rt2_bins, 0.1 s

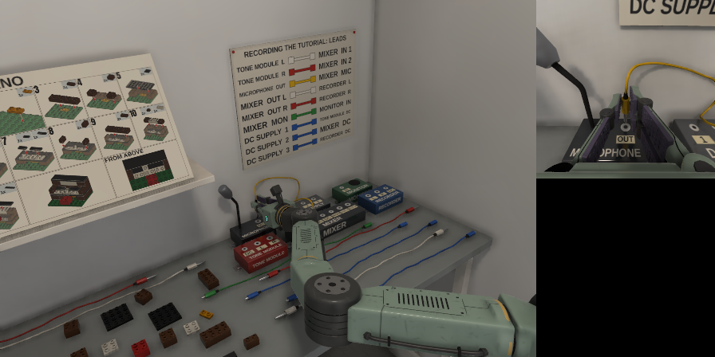R 1031 -94 112, 96 -20 -18, -21 -98 0, 13. Base. Camera 226 595 706, 66 -61 -43, -70 -71 -8

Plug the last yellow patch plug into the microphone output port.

0 128 128 126 128 128 128 240 128 128 128
